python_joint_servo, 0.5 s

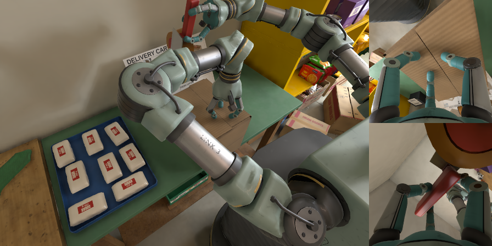R joints 103 15 -88 59 -15 54 -19, 605 125 459, -2 100 3, -95 -1 -31, 58, tips 0 -4 140, 41 30 147, -49 27 147. L joints 121 29 -102 116 -95 99 145, 399 96 219, 0 0 -100, -4 100 0, 50, tips 0 33 146, 29 -16 147, -29 -16 147. Torso joints 273. Base. Camera 55 432 733, 55 -30 -78, -49 -87 -2
right.servo_j([1.796, 0.264, -1.534, 1.036, -0.259, 0.947, -0.333])
right.gripper.move(0.058)
right.move_thumb(0.000, -0.004, 0.140)
right.move_index(0.041, 0.030, 0.147)
right.move_middle(-0.049, 0.027, 0.147)
left.servo_j([2.104, 0.506, -1.774, 2.027, -1.656, 1.720, 2.527])
left.gripper.move(0.050)
left.move_thumb(0.000, 0.033, 0.146)
left.move_index(0.029, -0.016, 0.147)
left.move_middle(-0.029, -0.016, 0.147)
torso.move(0.273)
base.move(0.000, 0.000, 0.000)

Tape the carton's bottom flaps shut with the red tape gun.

right.servo_j([1.637, 0.291, -1.531, 1.108, -0.210, 0.841, -0.286])
right.gripper.move(0.043)
right.move_thumb(0.000, 0.011, 0.131)
right.move_index(0.036, 0.011, 0.145)
right.move_middle(-0.041, 0.015, 0.146)
left.servo_j([2.098, 0.612, -1.726, 2.268, -1.855, 1.572, 2.825])
left.gripper.move(0.053)
left.move_thumb(0.000, 0.036, 0.147)
left.move_index(0.030, -0.017, 0.147)
left.move_middle(-0.029, -0.017, 0.146)
